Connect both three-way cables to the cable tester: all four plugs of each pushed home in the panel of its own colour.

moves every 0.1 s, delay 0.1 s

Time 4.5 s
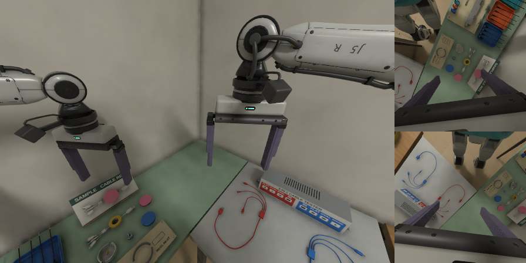C528 R526560321500600500401500511128e587505283 L432579326500600500401500511128e381506266 E506528

L501500501 B513499427
B513499424
B513499423
R501500500 B512499425
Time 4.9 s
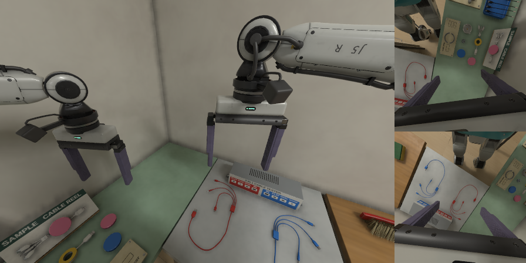C528 R526560321500600500401500511128e587505283 L432579326500600500401500511128e381505266 E506528

B512499429
B512500433
B511500439
R499500500 B509500447
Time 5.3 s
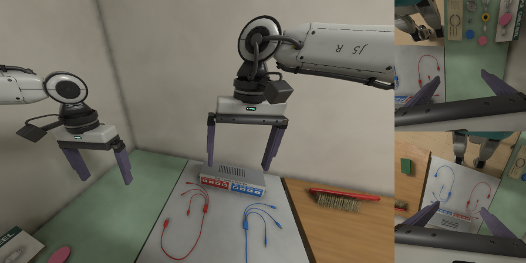C528 R526560321500600500401500511128e587505283 L432579326500600500401500511128e381505267 E506528

B507499457
L499500499 B505499467
R499499500 B504500478
B502500490
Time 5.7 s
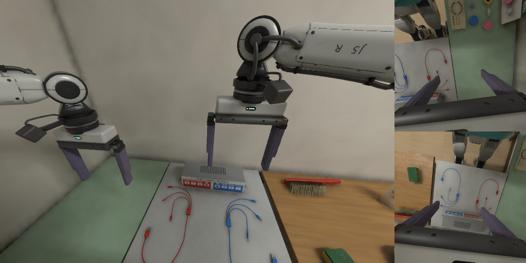C528 R526560321500600500401500511128e589505281 L432579326500600500401500511128e382505270 E506528

R498500500 L498500500
hold
hold
hold
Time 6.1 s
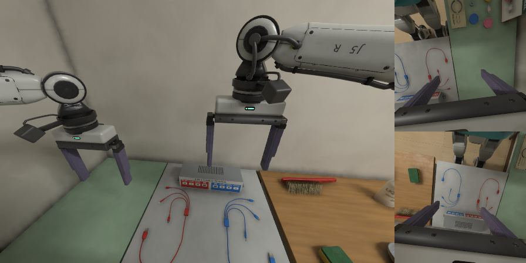C528 R526560321500600500401500511128e589505281 L432579326500600500401500511128e382506270 E506528

hold
E496512
E489535
E482560
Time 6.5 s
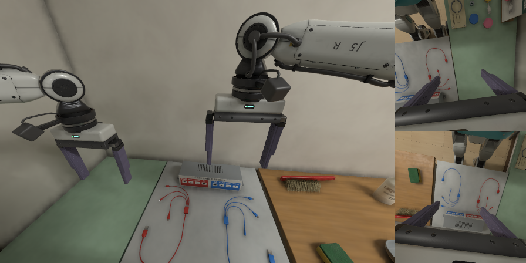C529 R525560321500600500400500510128e588504282 L431579325500600500400500510128e382505269 E506529

E480569
E484556
hold
hold
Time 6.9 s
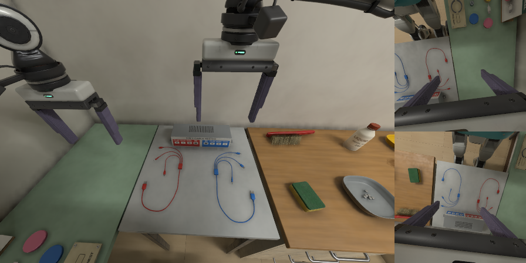C544 R518555325500600500400500502128e584500291 L424574322500600500400500502128e379501262 E501544

hold
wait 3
R501501501500500500460 L500500500500500500460
R504506503500501500460 L500500500500500500460
R508513507500503500460 L500500500500500500460
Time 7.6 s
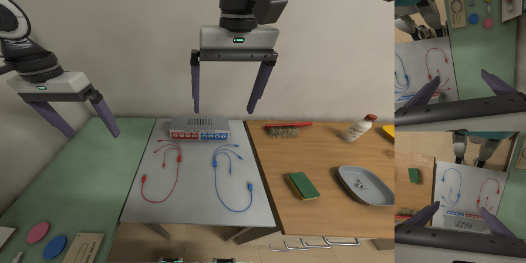C546 R518555325500600500400500501128e584500292 L423574322500600500400500502128e379500261 E501546

R516526513500508500500
R524537519500512500500 L500500500500500500460
R528544523500517500460 L500500500500500500460
R530547524500522500460 L500500500500500500460
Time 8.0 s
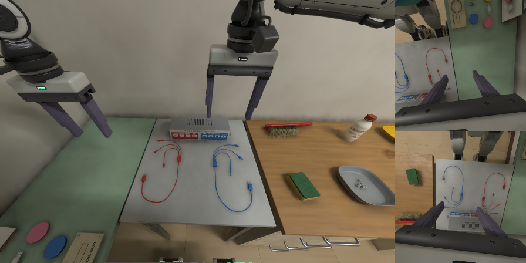C546 R524565331500600500401500513090e589505293 L423574322500600500400500502069e379500261 E501546

R531548525500525500460e515519501 L500500500500500500476
R531549525501526500475
R530549525501525500500
R530549524500524500500
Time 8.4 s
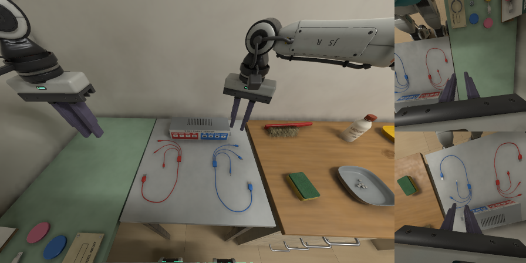C546 R538587342500600500412500548025e595515294 L423574322500600500400500502025e379500261 E501546

R528547523500522500500
R525544521501518500500
R520537517501513500500
R515530512501509500500
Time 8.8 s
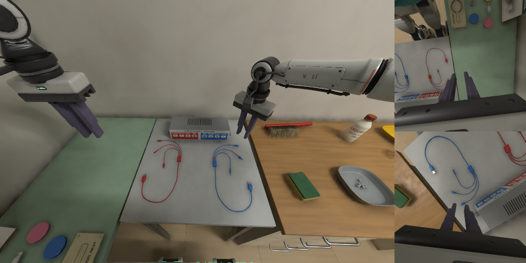C546 R550608352499600499432500574025e597526295 L423574322500600500400500502025e379500261 E501546

R509521507501505499500
R504513504501502499500e498503501
R501505502e498499501
R500501500500500500500
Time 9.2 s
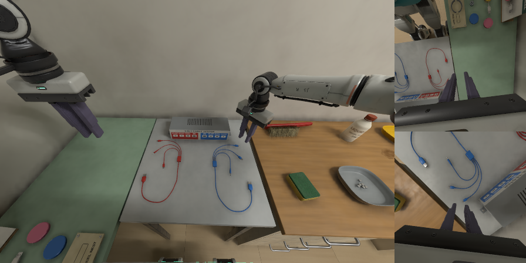C546 R555618355500600500440500580025e597531296 L423574322500600500400500502025e379500261 E501546

hold
R500500500
R499500500500501500500
R495500501500505500500
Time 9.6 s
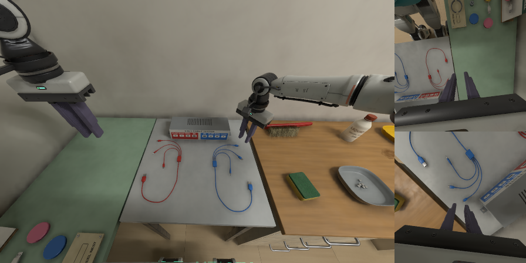C546 R555618356500600500440500580025e597530296 L423574322500600500400500502025e379500261 E501546

R490501502500511500500
R487504503500522500500
R486508504500532500500
R490512503500535500500
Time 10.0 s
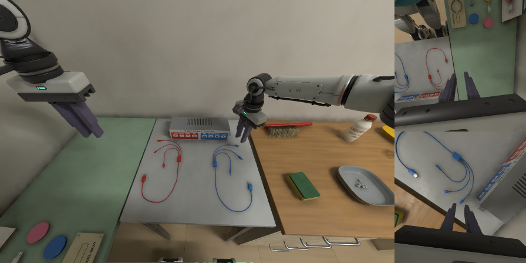C546 R550620357500600500462500592025e594531298 L423574322500600500400500502025e379500261 E501546

R494515501501533500500
R497517501501529500500
R498518500500524500500
R499518500500514500500
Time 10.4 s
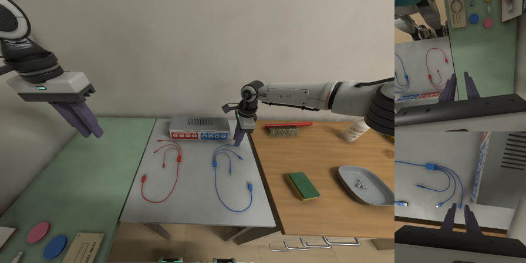C546 R548627357500600500508500600025e590534300 L423574322500600500400500502025e379500261 E501546

R500516500e496506502
R500512500e496503502
R500507501500500501500
hold
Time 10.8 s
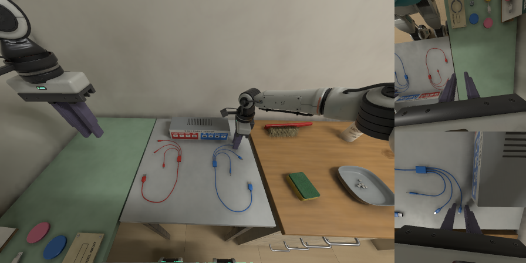C546 R548633357500600500516500599025e588537301 L423574322500600500400500502025e379500261 E501546

R500501500
hold
hold
R500501500500500500475
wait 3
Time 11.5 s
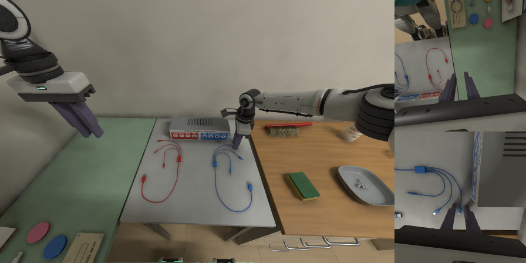C546 R548633357500600500517500599025e588537301 L423574322500600500400500502025e379500261 E501546

hold
hold
hold
hold
R500499499
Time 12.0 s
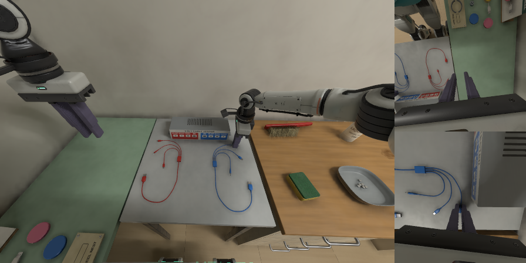C546 R548633358500600500517500599009e588537301 L423574322500600500400500502025e379500261 E501546

R500495499
R497489499500496500500
R491485497500489500500
R484485494500478500500
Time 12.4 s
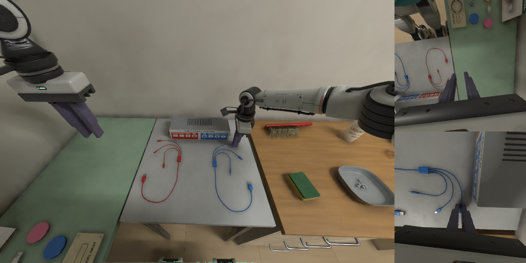C546 R547630357500600500512500599009e589536300 L423574322500600500400500502025e379500261 E501546

R477487492500465500500
R474489492500456500500
R474493493500452500500
R475497494500451500500
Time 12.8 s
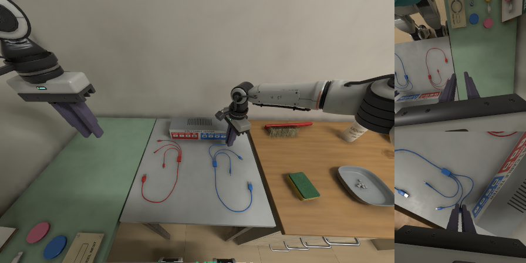C546 R537625353500600500457500590009e586533301 L423574322500600500400500502025e379500261 E501546

R475499495500451500500
R474500498500452500500
R474502502500455500500e477502506
R475503507500463500500e476505505
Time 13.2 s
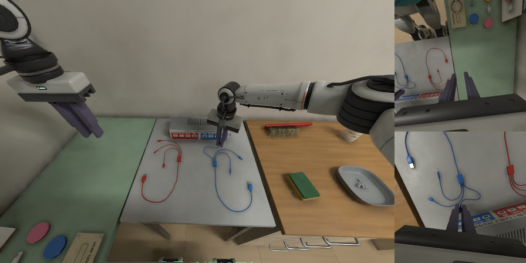C546 R527624352500600500411500546009e580535303 L423574322500600500400500502025e379500261 E501546

R479503514500473500500e475510504
R486503515500484500500e478508503
R494502513500493500500
R499501509
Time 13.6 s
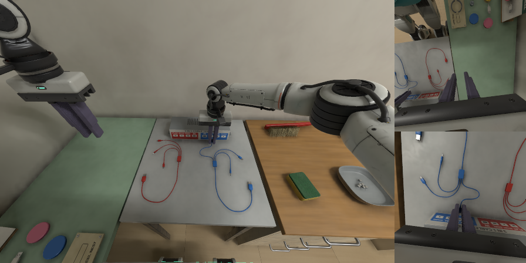C546 R518625357500600499400500504009e569538305 L423574322500600500400500502025e379500261 E501546

hold
hold
hold
R499500503
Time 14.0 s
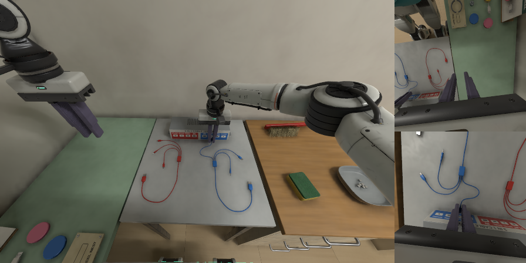C546 R518626359500600499400500503009e567539306 L423574322500600500400500502025e379500261 E501546

R498500505
R498500505501500500500
R500500505
R501499505
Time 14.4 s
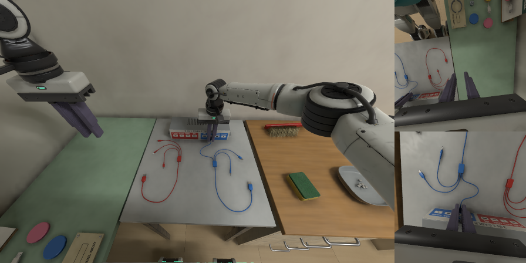C546 R517626361500600500400500503009e565539306 L423574322500600500400500502025e379500261 E501546

R501499506501500500500
R501498509503500500500
R502498511
R502498514504501500500
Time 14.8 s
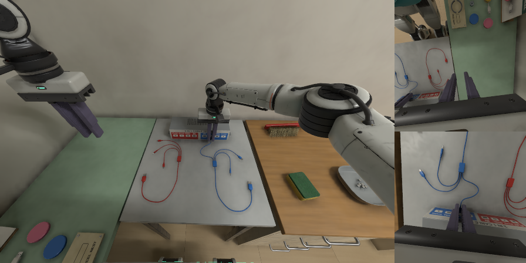C546 R517626362500600500400500503009e564540306 L423574322500600500400500502025e379500261 E501546

R502498514
hold
hold
R501498507503500500500
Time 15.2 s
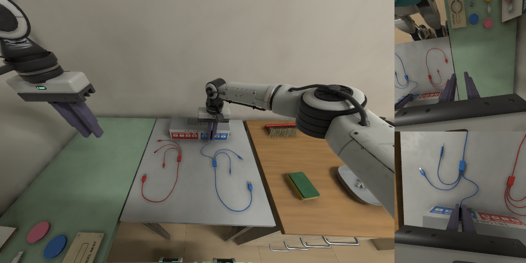C545 R518626363500600500400500503009e563541306 L423574322500600500400500502025e379500262 E501546

R500499503501500500500
R500499500
R499500498
R499500498500500501500
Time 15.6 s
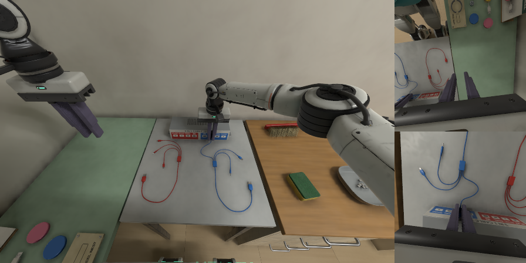C546 R518626362500600501400500503009e563540306 L423574322500600500400500502025e379500261 E501546

hold
R499499498499500500500
hold
R499499498499500500516
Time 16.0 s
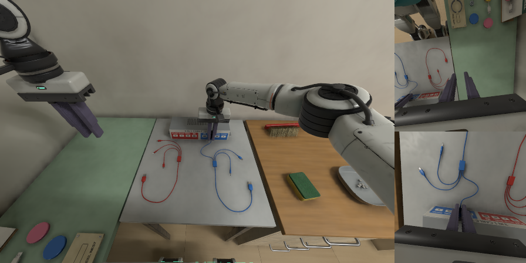C546 R517626362500600501400500503009e564540306 L423574322500600500400500502025e379500261 E501546

hold
hold
hold
hold
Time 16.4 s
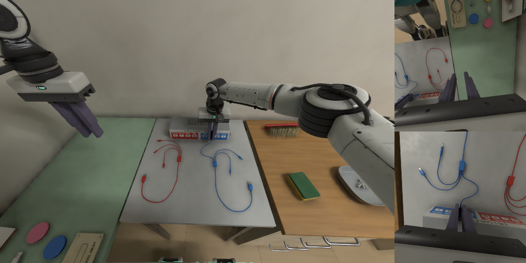C546 R517626362500600500400500503021e564540306 L423574322500600500400500502025e379500261 E501546

hold
hold
R501496500
R501491498
R502488490500502500500
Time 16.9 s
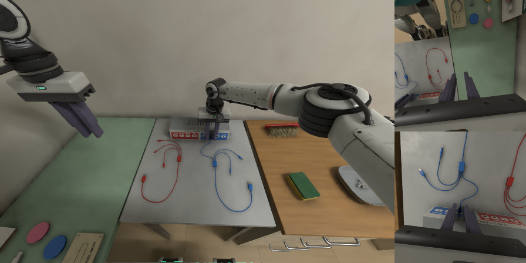C546 R517625362500600500400500503025e564540306 L423574322500600500400500502025e379500261 E501546

R506488481500507500500
R513491477500522500500
R518495477500538500500
R519498481499547500500
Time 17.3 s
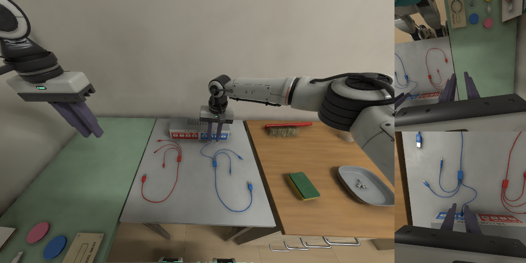C546 R520620355500600500402500519025e573534305 L423574322500600500400500502025e379500261 E501546

R519500485499549500500e520489494
R518501488499550500500
R518501491500550500500
R519502492500550500500
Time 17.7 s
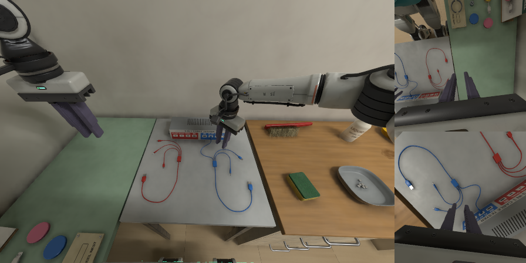C546 R529620348500600500440500580025e583530302 L423574322500600500400500502025e379500261 E501546

R519501493500550500500
R519501493500550501500e515492493
R520503493499549500500
R520503494499546500500
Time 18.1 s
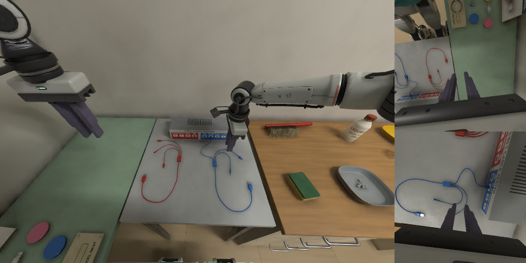C546 R537621345500600500511500599025e591527299 L423574322500600500400500502025e379500261 E501546

R520505494500542500500
R519507495500535500500
R516508496500527500500
R511509497500516500500
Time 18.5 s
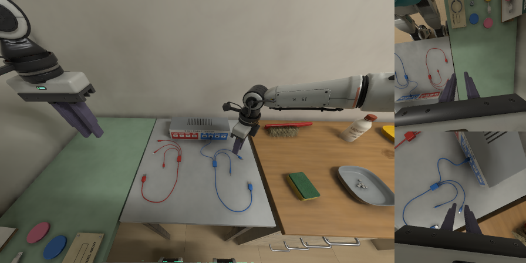C546 R546623342500600500568500573025e597526296 L423574322500600500400500502025e379500261 E501546

R505508498500507500500
R502505499
hold
hold
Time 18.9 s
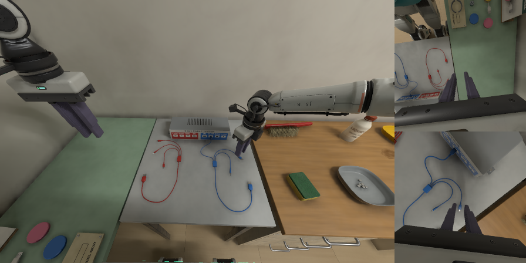C546 R549626341500600500579500562025e599527295 L423574322500600500400500502025e379500261 E501546

hold
R500505500
R500511500
R500515499
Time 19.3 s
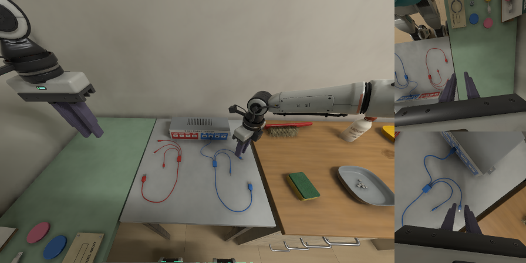C546 R549628341500600500579500562025e599528295 L423574322500600500400500502025e379500261 E501546

R500514500500499500500
R501511500
R501507500
R500503500
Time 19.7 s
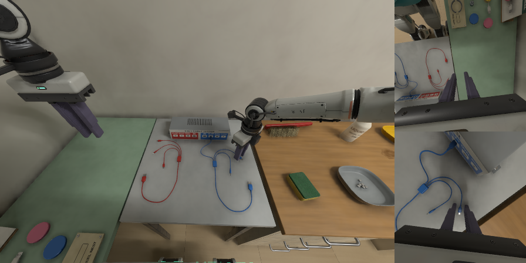C546 R549633341500600500578500563025e598531296 L423574322500600500400500502025e379500261 E501546

hold
hold
R500501500500500500475
hold
hold
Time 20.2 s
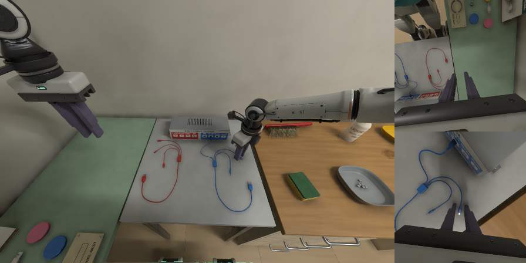C546 R549633341500600500578500563025e598531296 L423574322500600500400500502025e379500261 E501546

hold
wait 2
R500499500
R500495500
R498490502500496500500e498492500
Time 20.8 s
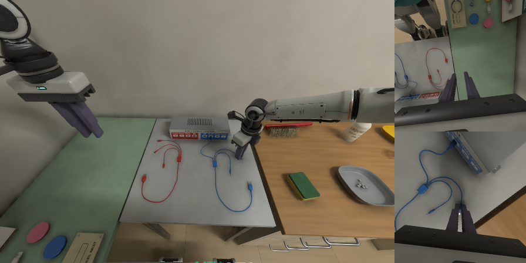C546 R549633341500600500578500563009e598531296 L423574322500600500400500502025e379500261 E501546

R495487504500489500500
R491487506500478500500
R487488509500465500500
R485490510500457500500
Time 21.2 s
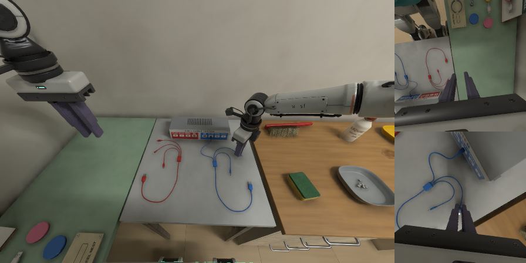C546 R547628342500600500565500576009e597528296 L423573322500600500400500502025e379500261 E501546

R485493509500453500500
R486496508500451500500
R486498507500451500500e487502506
R486498507500452500500
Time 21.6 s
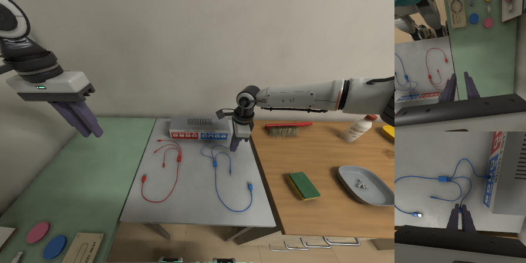C546 R540625347500600500501500600009e592530299 L423573322500600500400500502025e379500261 E501546

R485498506500451500500
R485500506500451500500
R484501506501451500500
R484501507501453500500
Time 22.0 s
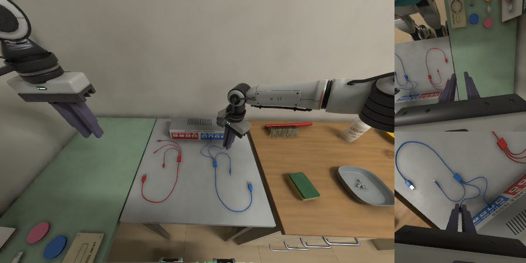C546 R534624349500600500433500574009e586532301 L423574322500600500400500502025e379500261 E501546

R484502509500457500500
R486502512500464500500
R489503514500472500500
R493502515500482500500
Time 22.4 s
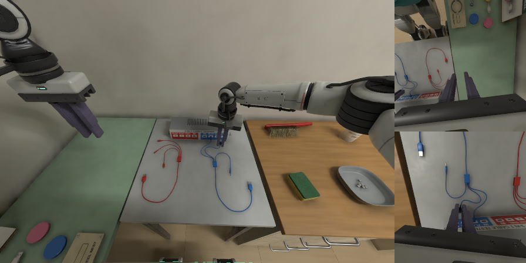C546 R527625353500600500402500519009e579536304 L423574322500600500400500502025e379500261 E501546

R497502512
R499501508
R500500504501500500500
hold
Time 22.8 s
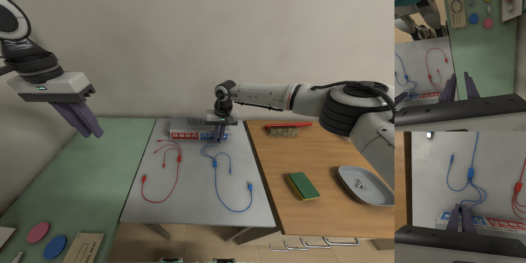C546 R525626358500600499400500504009e574539305 L423574322500600500400500502025e379500261 E501546

hold
R500500502
R500500504
R500500505
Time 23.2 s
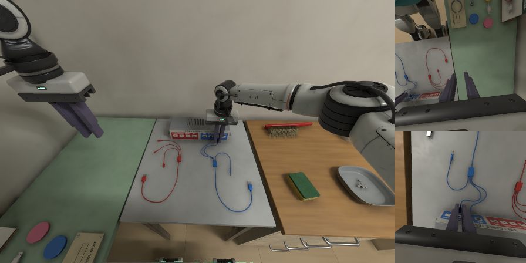C546 R525626359500600500400500503009e573539305 L423574322500600500400500502025e379500261 E501546

R501500505
R501500506501500500500
R501499507
R501499509503500500500
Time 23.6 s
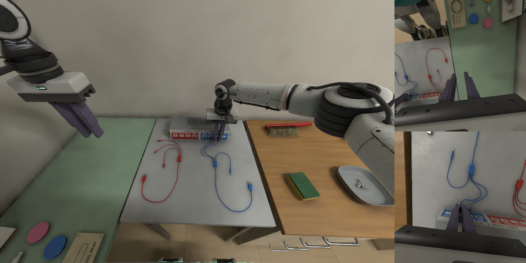C546 R525626361500600500400500503009e572539305 L423574322500600500400500502025e379500261 E501546

R501498512
R501498513504500500500
R501498514
hold
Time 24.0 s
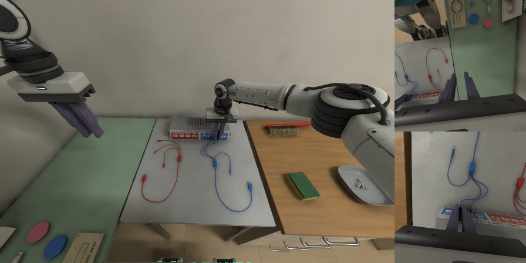C546 R525626363500600500400500503009e570540305 L423574322500600500400500502025e379500261 E501546

hold
R501499508503500501500
R500499504501500501500
R500499501
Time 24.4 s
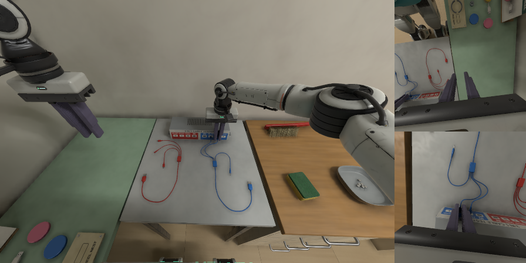C546 R526626363500600500400500503009e570540306 L423574322500600500400500502025e379501261 E501546

R499500499501500500500
R499500499500500500500
hold
hold
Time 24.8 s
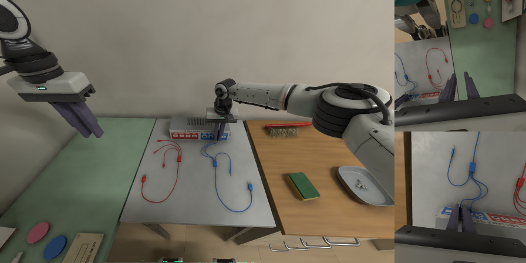C546 R526626362500600500400500503009e571540305 L423574322500600500400500502025e379500261 E501546

R499500499500500500516
hold
hold
hold
R501499500
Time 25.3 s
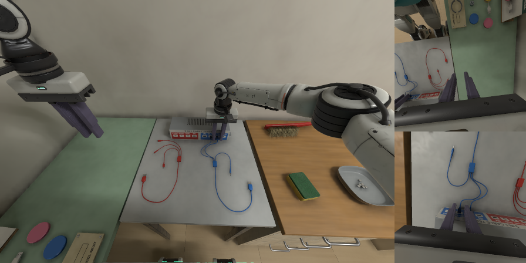C546 R525626362500600500400500503025e571540305 L423574322500600500400500502025e379500261 E501546

R501495500
R501491498
R501488489500502500500
R501488480500508500500e517484497
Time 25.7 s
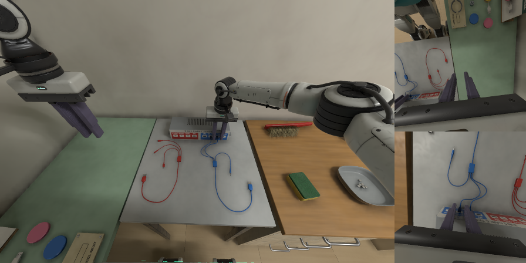C546 R525624362500600500400500503025e572538305 L423574322500600500400500502025e379500261 E501546

R503491477500524500500e518483496
R504495476499540500500
R504498478499547500500
R504500481500550500500
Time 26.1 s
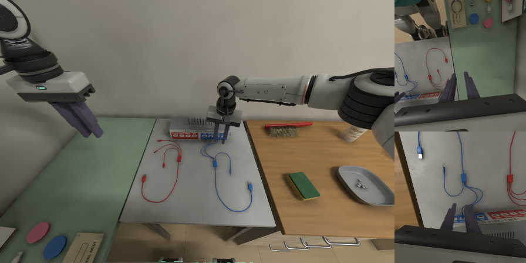C546 R526620352500600500407500537025e580532303 L423574322500600500400500502025e379500261 E501546

R504500484500551500500
R505500485499551501500e509490496
R505500485499551501500
R505500485500550500500
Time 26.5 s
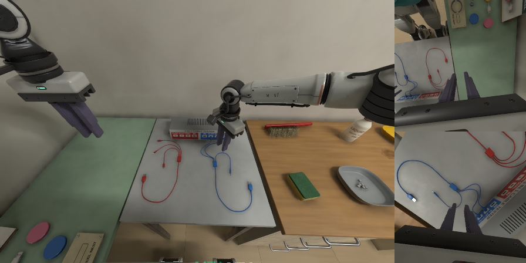C546 R528620345500600500458500591025e585528301 L423574322500600500400500502025e379500261 E501546

R504501486500550500500
R505501486500551500500
R506501486500551500500
R505501486500551500500e505490496
